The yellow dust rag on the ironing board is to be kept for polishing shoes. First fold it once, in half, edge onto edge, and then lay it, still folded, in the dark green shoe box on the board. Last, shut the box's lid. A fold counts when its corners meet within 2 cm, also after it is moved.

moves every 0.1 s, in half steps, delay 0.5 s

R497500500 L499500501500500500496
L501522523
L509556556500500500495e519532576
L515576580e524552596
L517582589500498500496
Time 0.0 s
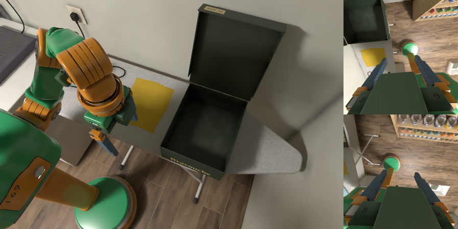C562 R436612218500600500461500408080e391577218 L472613301500600500460500408080e441577333

L512582589
L506582585501498499495e499572578
L499580584e497586572
L492578585503500500496e489590563
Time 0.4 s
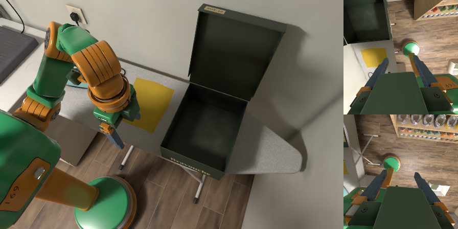C562 R436612217500600500461500408080e391577218 L474623311500600500460500409071e444583347

L488580586e480594555
L485580588
L486558566503498500500
L491526529
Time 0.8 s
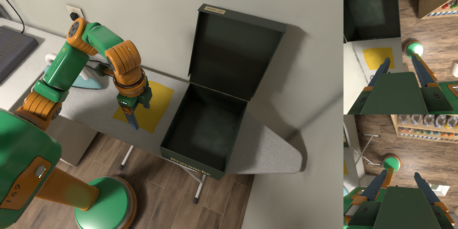C562 R436612218500600500461500408080e391577218 L476641329500600498460499408062e444600365

hold
hold
hold
hold
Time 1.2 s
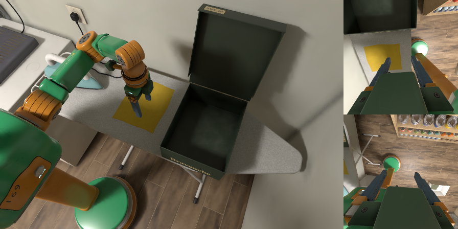C562 R436612218500600500461500408080e391577218 L474657346500600498460498408058e438619375

L496500501
hold
hold
L493518517500500500496e490516506
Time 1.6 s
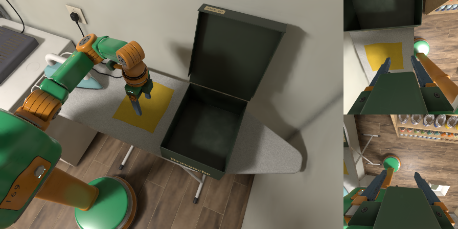C562 R436612218500600500461500408080e391577218 L474658346500600499460500408058e438619375

Re499498496 L486550550e453520523
R496500501 L477572577500500500492
L470588602
L468592614507498499500
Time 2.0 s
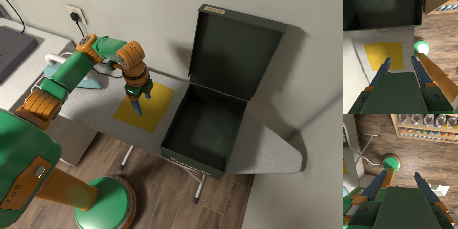C562 R436612218500600500461500408080e391577218 L474658347500600499460499408058e438620375

L473576590
L483568563
L490562552
L493558546501500499497
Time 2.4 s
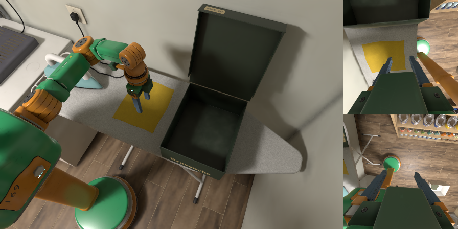C562 R437612218500600500461500408080e391577218 L471671358499600497460497408050e426625380

L493558546
L492544536
L493520517
hold
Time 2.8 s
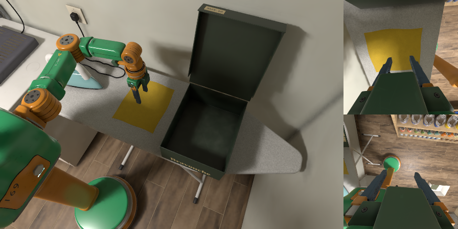C562 R436612219500600500461500408080e391577218 L467685374500600499460499408050e418625382

L497500497503500500500
hold
L499500499
hold
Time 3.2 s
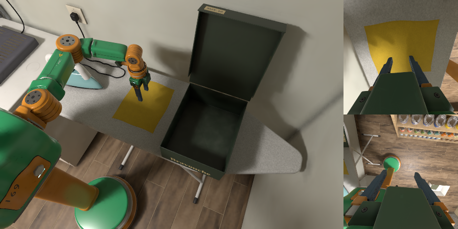C562 R436612219500600500461500408080e391577218 L466695382500600499460499408047e416626382

hold
hold
hold
hold
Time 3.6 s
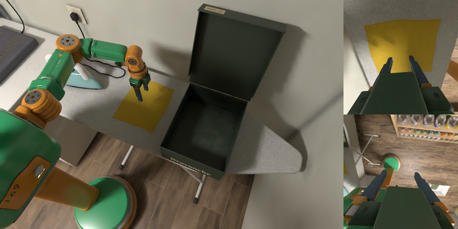C562 R436612218500600500461500408080e391577218 L466695382500600500460500408047e416626382

hold
L496498496
hold
hold
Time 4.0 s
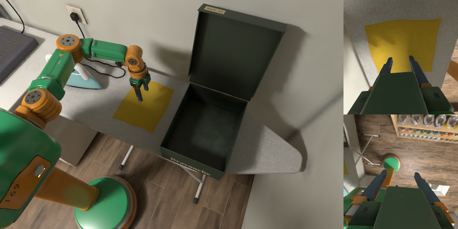C562 R436612218500600500461500408080e391577218 L466695382500600500460500408047e416626382

hold
L497510497
L496528493
L495542491500502500500
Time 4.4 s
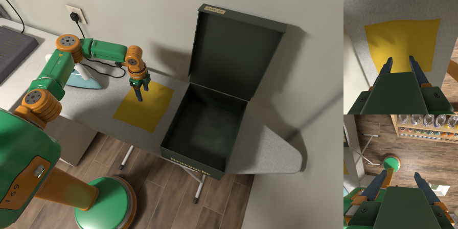C562 R436612218500600500461500408080e391577218 L466695382500600500460500408047e416626382

L495546491
L496534493
L496518496
L496506498
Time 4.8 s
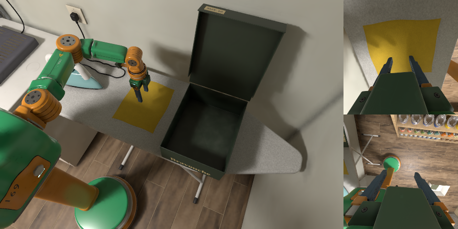C562 R436612218500600500461500408080e391577218 L466697381500600500461500408047e416626382

L497504500
L497504500
L497506500500502500500
L499504499
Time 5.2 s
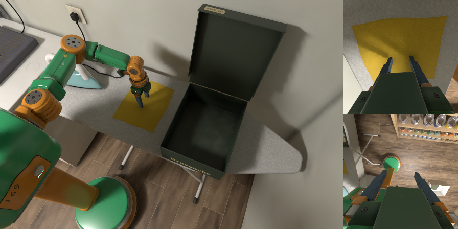C562 R436612218500600500461500408080e391577218 L465706380499600500460500408047e419626382

hold
hold
hold
L497500500
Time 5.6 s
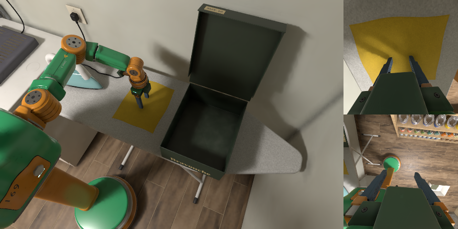C562 R436612218500600500461500408080e391577218 L465707380499600500459500409047e419626381

L497504500
L499506499
L497506497
L496504498
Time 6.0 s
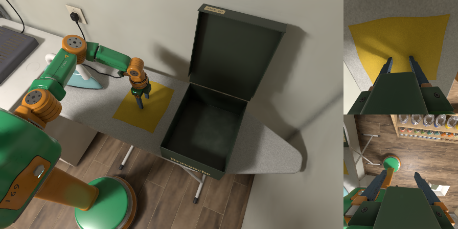C562 R436612218500600500461500408080e391577218 L465707380500600500459500409047e419626381

L497504500
L497506500
hold
hold
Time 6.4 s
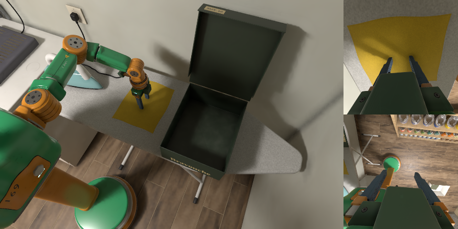C562 R436612218500600500461500408080e391577218 L465708380500600500459500409047e420626381

L497506500500500500495
hold
L496506501501500499495
hold
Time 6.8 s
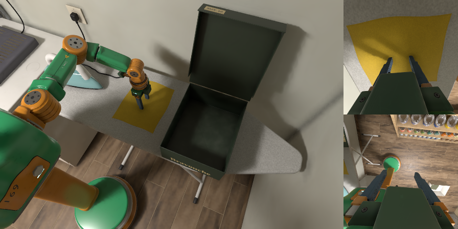C562 R436612218500600500461500408080e391577218 L465709380500600500459500409047e420626381

L497506503501500501495
hold
L498506504500500500495
hold
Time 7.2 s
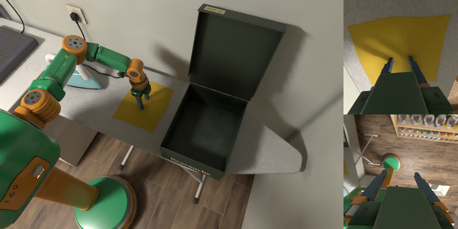C562 R436612218500600500461500408080e391577218 L465709379500600500459500409039e420626381

L498506504500500500495
hold
L497506503503500500494
hold
